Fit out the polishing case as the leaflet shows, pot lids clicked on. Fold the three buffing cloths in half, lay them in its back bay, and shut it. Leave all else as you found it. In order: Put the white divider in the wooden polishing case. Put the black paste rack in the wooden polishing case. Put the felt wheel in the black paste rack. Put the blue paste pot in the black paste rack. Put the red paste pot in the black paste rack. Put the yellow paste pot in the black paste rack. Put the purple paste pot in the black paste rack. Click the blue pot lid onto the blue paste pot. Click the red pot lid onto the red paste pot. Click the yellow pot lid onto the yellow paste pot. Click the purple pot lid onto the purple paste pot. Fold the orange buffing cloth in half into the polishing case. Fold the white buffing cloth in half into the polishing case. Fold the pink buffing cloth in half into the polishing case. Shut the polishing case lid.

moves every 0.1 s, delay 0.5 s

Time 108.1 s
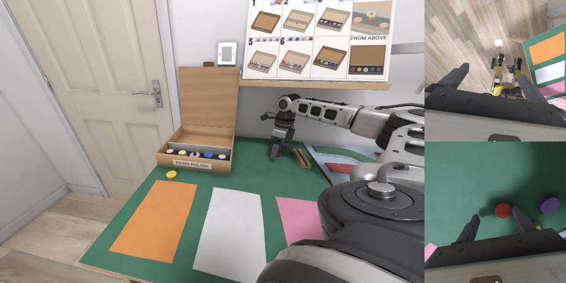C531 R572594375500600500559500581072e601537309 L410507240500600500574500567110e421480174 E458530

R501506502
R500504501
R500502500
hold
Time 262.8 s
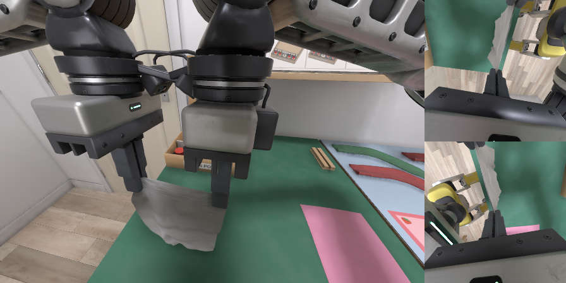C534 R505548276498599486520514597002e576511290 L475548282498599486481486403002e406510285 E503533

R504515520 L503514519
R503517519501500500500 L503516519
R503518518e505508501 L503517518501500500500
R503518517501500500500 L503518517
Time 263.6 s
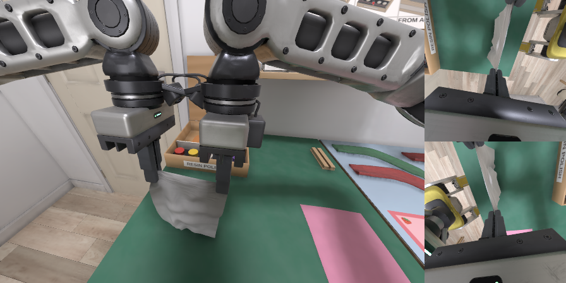C534 R507555287497599487519513597002e578517292 L476555293497599486481486403002e408515289 E503533

R503519517502500499500 L503518517
R503519516 L503518517501500499500
R504519517502500500500 L503519517502500499500
R503518517502500500500 L502519517503500499500
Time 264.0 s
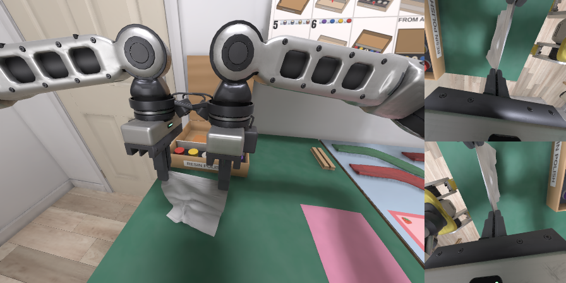C534 R508563295497599488519512597002e580521293 L478563300497599487481487403002e410518291 E503533

R503518517502500499500 L503518517503500500500
R503518517503500499500 L503518517502500500500
R503519517503500500500 L503518517502500499500e505506504
R503519517503500500500 L502519517503500499500e504505503
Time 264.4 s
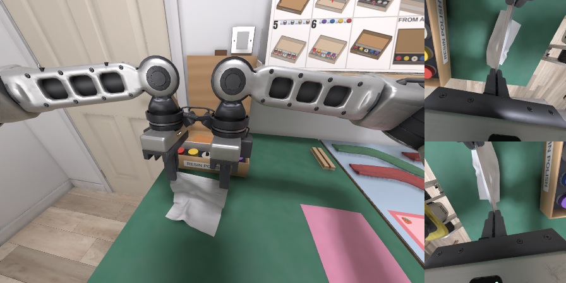C534 R509572302498599490519510598002e581526294 L479571308498599489481489402002e411522294 E503533

R503519517503500499500 L503518517503500500500
R503519517 L503518517503500500500
R503518517502500500500 L503519517503500499500
R503518516503500499500 L503518516503500499500
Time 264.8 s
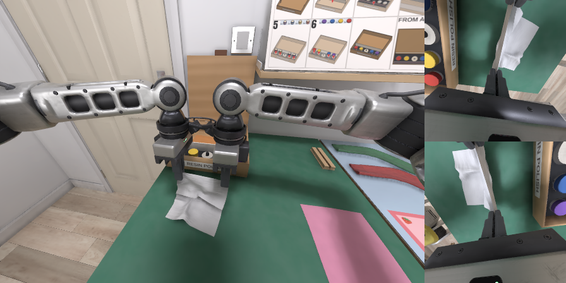C534 R511580310499600493519507598002e581530295 L480580316498600493481492402002e413527296 E503533

R502514513503500499500 L502514513
R502509509e500501500 L501509509502500500500
R501504504 L500505504
R500502502
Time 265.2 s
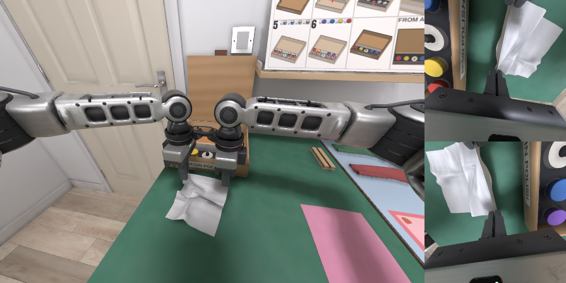C534 R512588318499600497519503598002e580535295 L482588323499600496481496402002e416530298 E503533

hold
L500501501
hold
hold
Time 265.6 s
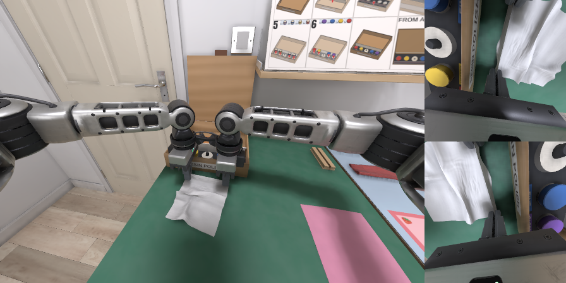C534 R513595323500600500519500598002e580537296 L483595329499600500480499402002e418533299 E503533

R500500500
hold
L500500500
R500501500
R500501500500500500522 L500501501500500500522
hold
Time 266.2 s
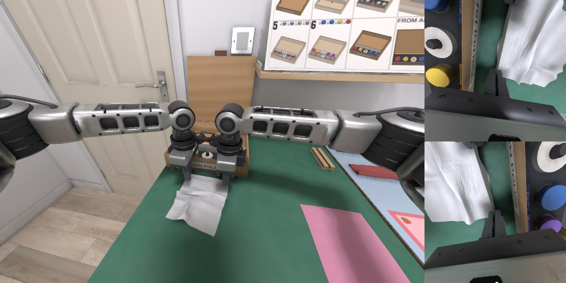C534 R513595324500600500519500598002e580537296 L483595329499600500480500402002e418533299 E503533

hold
hold
hold
hold
R500499500500500500484 L500498500500500500484
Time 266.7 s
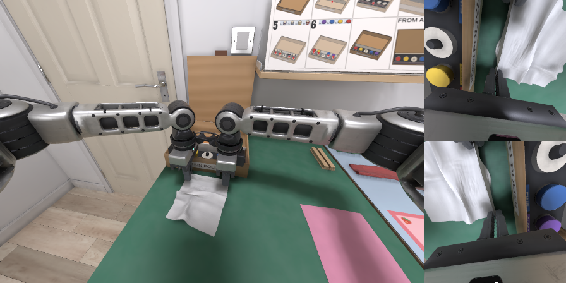C534 R513594324500600500519500598022e580537296 L483595329499600500480500402019e418533299 E503533

R500496499 L500494500
R500491498 L500490499500499499496
R499486497500500500512 L499486499
R499484496500500501523 L498484497500500500516
R499484492 L497483493
R497484486500500500510 L496484487500500500510
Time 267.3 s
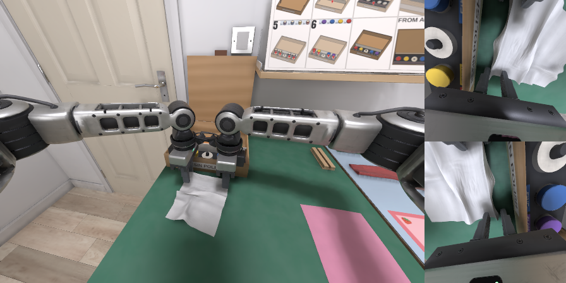C534 R513594324500600500519500598020e580537296 L483595329499600500480500402023e418533299 E503533

R495486479 L494486479
R494488474499500500510 L492488475500500500510
R494488473 L492489473
R495490475500500500505e499490499 L492490475499500500504e488492491
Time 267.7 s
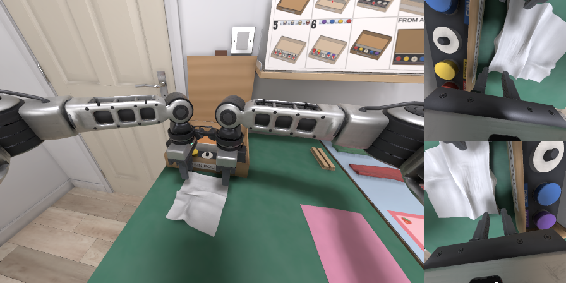C534 R513589322500600500519500598029e580534295 L482589329500600500481500402030e417531298 E503533

R496492481 L494492482
R497495488 L496495488
R499498495
hold
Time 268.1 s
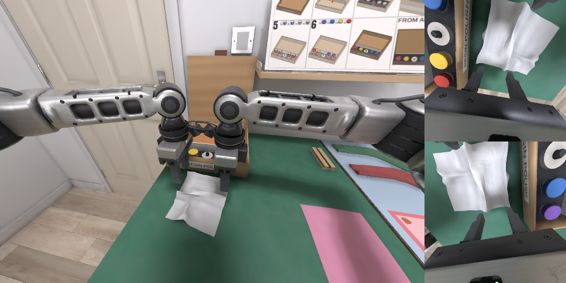C534 R511583314500600500519500598049e581531295 L480582321500600501481501402050e412528295 E503533

hold
hold
R500505503500501500500 L502505502500501500500
R500510506500502499500 L503510506500502500500
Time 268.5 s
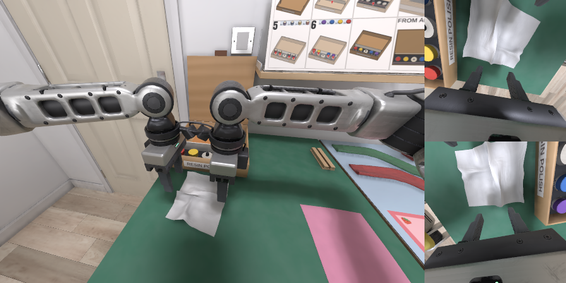C534 R509579305500600500519500598054e581528295 L477579312500600500481500402054e407526292 E503533

R499514509499503499500 L505514510500502500500
R499517510499503500500 L506517511500503500500
R500518509500503500500 L505518510500504500500
R500517508 L504517509
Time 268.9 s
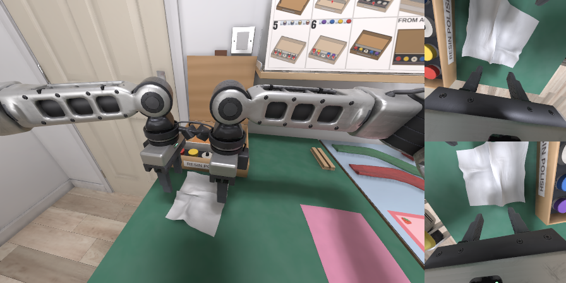C534 R509579305500600500519500598054e581528294 L477579312500600500481500402054e407526292 E503533

R499515505500501500500 L503515505501501500500
R500513502 L501513502
R500512500 L500512500
R500512500 L500512500
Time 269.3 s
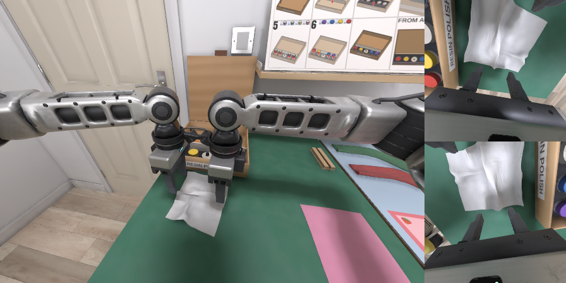C534 R509585308500600499523501597054e580531295 L479585315500600499477500403054e410529294 E503533

R500510500 L500510500
R500506500 L500506500
R500503500 L500503500
hold
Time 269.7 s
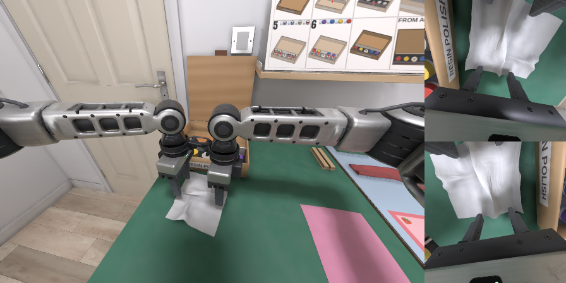C534 R509592311500600499525501597054e579535296 L480591318500600500475500403054e411532296 E503533

hold
hold
hold
R500501500 L500501500
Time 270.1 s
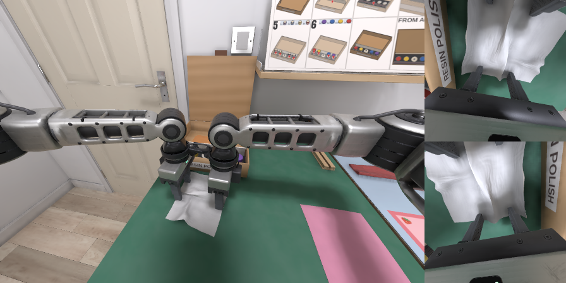C534 R509596311500600499525501597054e579537296 L480596318500600500475500403054e412534296 E503533

R500502500 L500503500
L500504500
R500501500 L500503500
R500502500 L500503500
R500502500
hold
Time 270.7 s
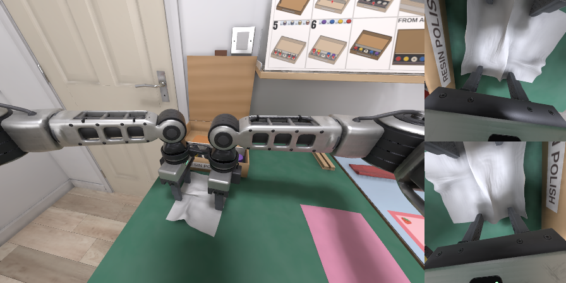C534 R509596311500600499525501597054e579538296 L480596318500600500475500403054e411535296 E503533

R500502500500500500494 L500503500500500500494
hold
R500502500500500500497
R500503500
R500503500500500500496 L500502501500500500494
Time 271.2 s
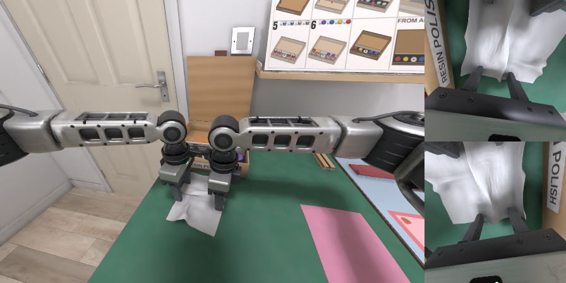C534 R509597311500600500525500597054e579538296 L480597318500600500475500403054e412535296 E503533

R500502500
L500503501500500500497
hold
R500502500500500500494 L500503500500500500496
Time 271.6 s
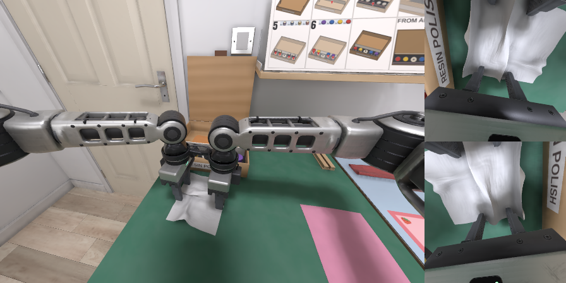C534 R509597311500600500525500597046e579538296 L480597318500600500475500403048e412535296 E503533

hold
R501502500500500500497
hold
R500503500499500500496 L500503500500500500493
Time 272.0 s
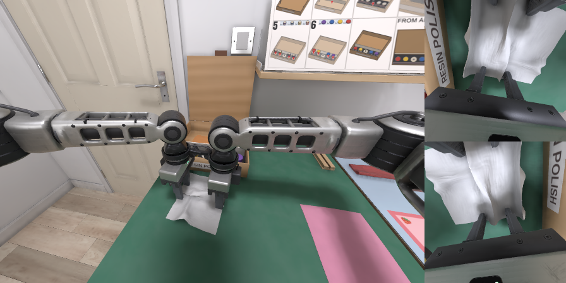C534 R509597311500600500525500597043e579538296 L480597318500600500475500403040e412535296 E503533

hold
R500502500
R500502500500500500497
R500502500500500500490
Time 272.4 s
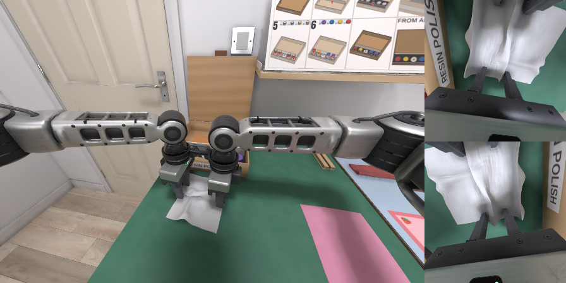C534 R509597311500600500525500597034e579538296 L480597318500600500475500403037e412535296 E503533

L500504500
R500502500500500500503 L500503500500500500494
hold
R500503500 L500504500500500500497
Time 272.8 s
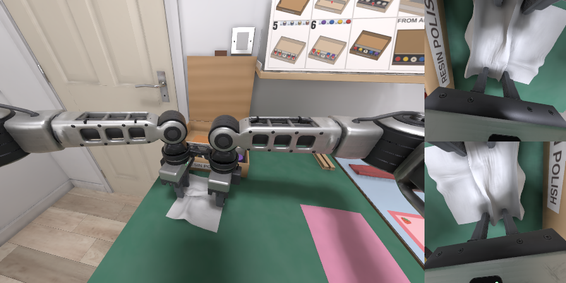C534 R509597311500600500525500597028e579538296 L480597318500600500475500403030e412535296 E503533

hold
R500502500499500500495 L500503500500501500496
hold
L500503500500500500497
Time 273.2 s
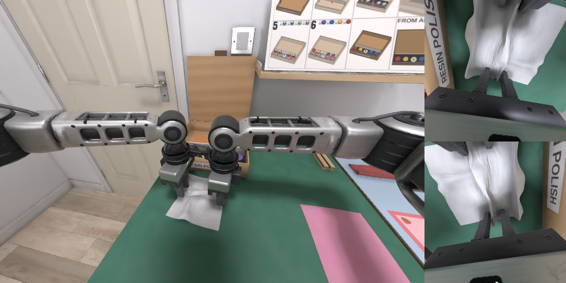C534 R509597311500600500525500597023e579538296 L480597318500600500475500403025e412535296 E503533

R500503500500500500497
L500504500
hold
R500502500500500500496 L500504500500500500495
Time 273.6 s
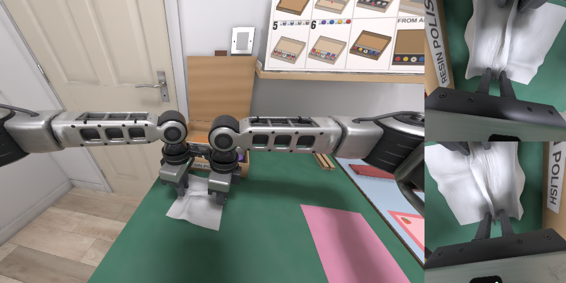C534 R509597311500600500525500597019e579538296 L480597318500600500475500403019e412535296 E503533

hold
R500503500
L500503501
R500502500499500500496 L500503501500500500495
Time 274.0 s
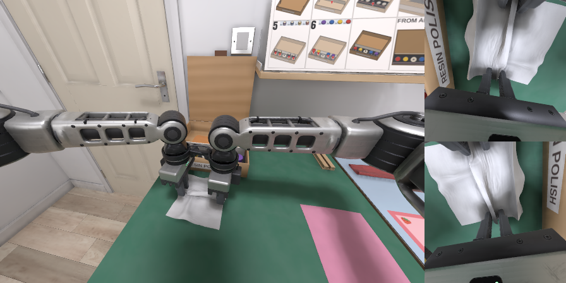C534 R509597311500600500525500597016e579538296 L480597318500600500475500403017e412535296 E503533

L500504500
R501503500500500500497
hold
L500504500500500500495
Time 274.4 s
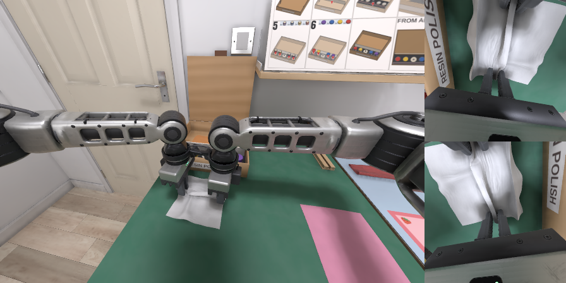C534 R509597311500600500525500597013e579538296 L480597318500600500475500403013e412535296 E503533

hold
hold
hold
hold
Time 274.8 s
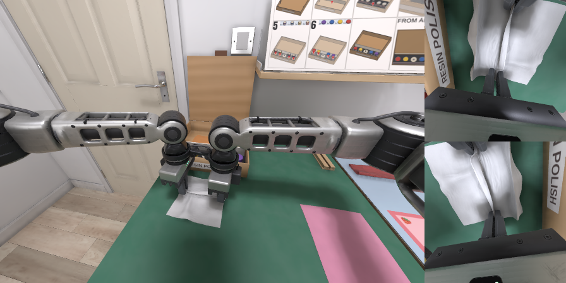C534 R509597311500600500525500597002e579538296 L480597318500600500475500403006e412535296 E503533

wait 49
R501497500 L500498500
R501492500 L499493500
R500484500 L499485501
R500479499 L500480501
R501479500 L500478500
R501479500 L499478500
R500478500 L499478500
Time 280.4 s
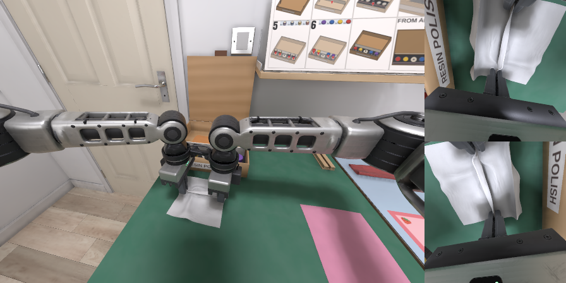C534 R509596311500600500525500597002e580538296 L480597318500600500475500403002e412535296 E503533

R500478500500500499500 L499479500
R500479500 L499479501
R500479501 L499478502
R501477504501499499500 L499476504501499500500e501485497
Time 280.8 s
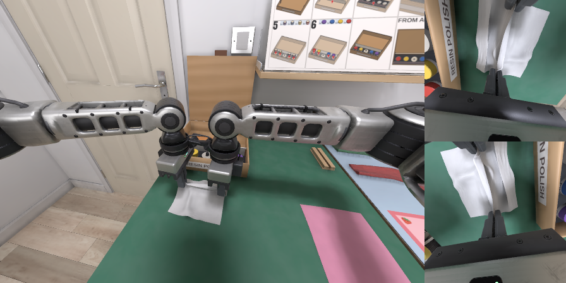C534 R509588311500600500525500597002e580534296 L480589318500600500475500403002e412532296 E503533

R500474507503499499500 L499475505503498499500
R500473508504498499500e496482497 L498474506504498499500
R500474508504498499500e495482497 L498474507504498499500
R500474508504498499500e495484497 L498474507504497500500
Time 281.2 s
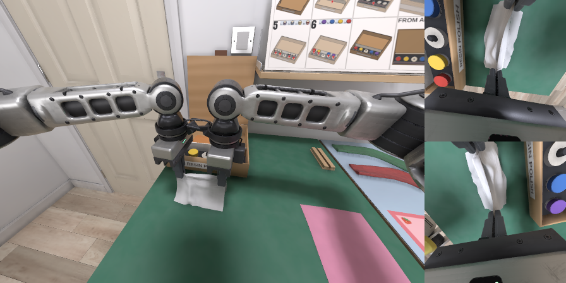C534 R509578311500600500525500597002e579530295 L480579318500600500475500403002e412528295 E503533

R500475508503498499500 L498475506504497500500
R500480507503498499500 L498480505503498500500
R500487505 L498487504502499500500
R500494503 L499493503
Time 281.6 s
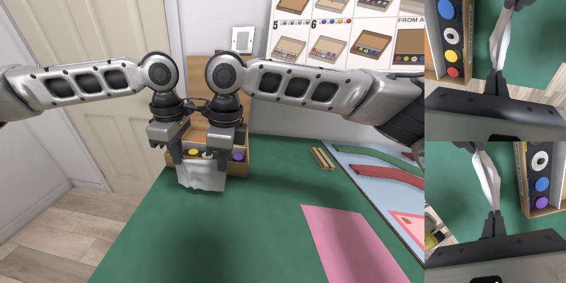C534 R509567313501600504523496597002e577523294 L480567320502600504477504403002e412522294 E503533

R501498501
R501500500
hold
hold
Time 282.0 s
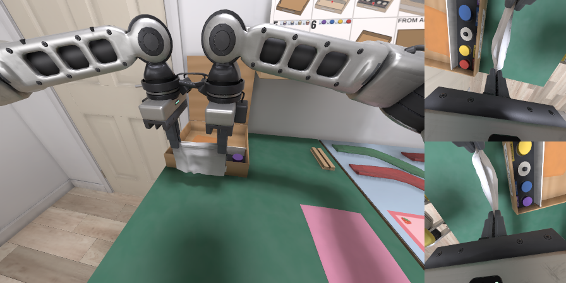C534 R508556317502600509520491598002e575517293 L479557323502600509480509402002e412517292 E503533

hold
hold
hold
hold
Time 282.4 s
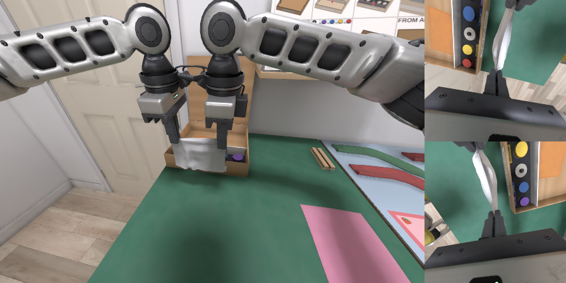C534 R508554317502600509520490598002e575516293 L479555323503599510481510402002e412516292 E503533

hold
hold
hold
hold
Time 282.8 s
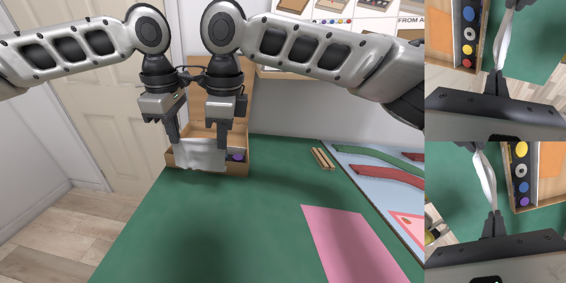C534 R508554317502600509520490598002e575516293 L479555323503599510481510402002e412516292 E503533

hold
R503501510503500499500 L501502510503500500500
R505501521506500498500 L503501521505500499500
R506501532507500498500 L505501531507500499500
R507501539509500498500 L506501539509500499500
R508501542510500498500 L506501542510500499500
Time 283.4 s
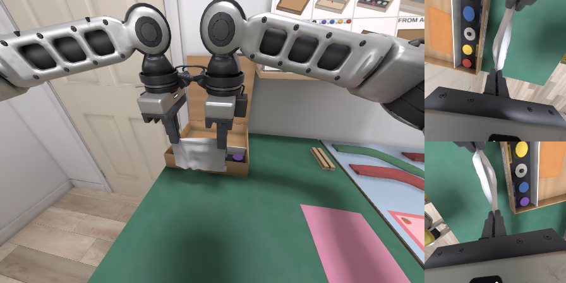C534 R508554317502600509520490598002e575516293 L479555323503599510481510402002e412516292 E503533

R508500542510500498500e496498500 L506501543511500499500e511500505
R508500542511500498500 L507500543511500498500
R508501543511500498500 L507500542511500498500
R508503543511500497500 L507502542511499499500
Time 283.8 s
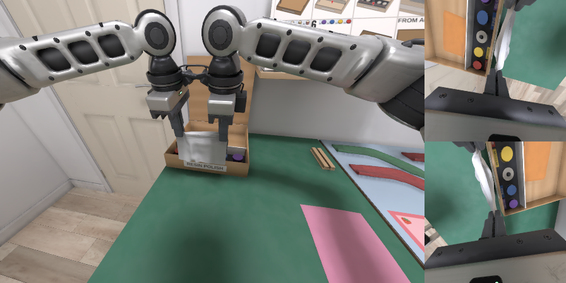C534 R510554328504598518519482596002e574516293 L481555333504598518481518404002e414517293 E503533

R508504543511500497500 L507504543511499499500
R509506542510500498500 L507506542511500498500
R509508541510500498500 L507508541511500498500e514507506
R509508541511500498500e492506503 L508508541511500498500e516507506
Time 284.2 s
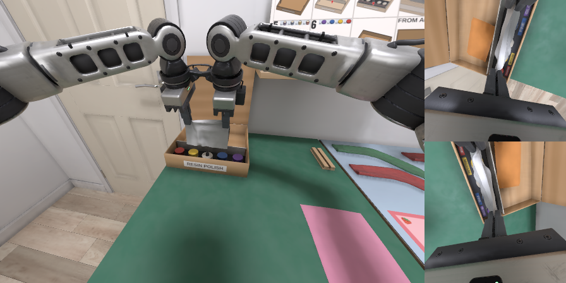C534 R513554346507594533519466592002e572516294 L484554352507594532481533407002e420518296 E503533

R509509541511500498500 L508508541511500498500e518510507
R508510538510500498500 L507511538510500499500e519510507
R507512534509500498500 L506513535509500499500
R506514528506500498500 L505513528507500499500
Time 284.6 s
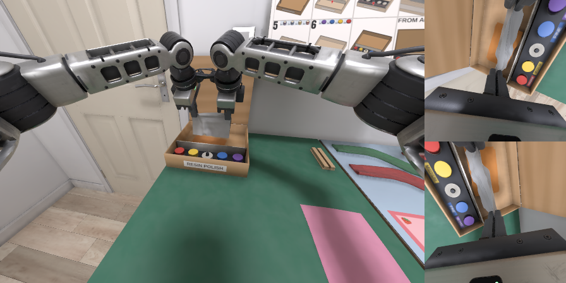C534 R517556364510588546517453586002e568519295 L487556370509588546483547413002e426521299 E503533

R505516523504500499500 L504515522504500499500
R505517519503500499500 L503516520503500500500
R505517518503500499500 L504517518503500500500
R503518515 L502517515
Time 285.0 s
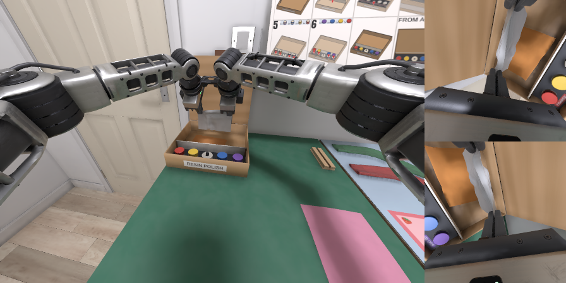C534 R520560381512580559516440579002e564522297 L490560387511581558484559421002e434524302 E503533

R502517510502500500500 L501516510502500500500
R501516502501500500500 L500515502501500500500
R500515495499500500500 L499514494499500500500
R499513491497500500500 L498513490497500501500
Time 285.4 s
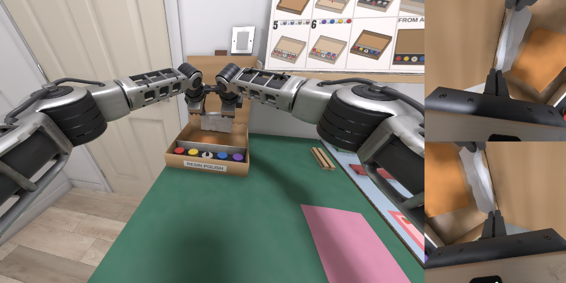C534 R522566391513577563515436575002e558528298 L492566396512577563485564424002e442529304 E503533

R498511488496500500500 L497511488496500501500
R498511487496500501500 L497511488496500501500
R498511488495500501500 L497511488495500501500
R498511488495500501500 L497511487495500501500
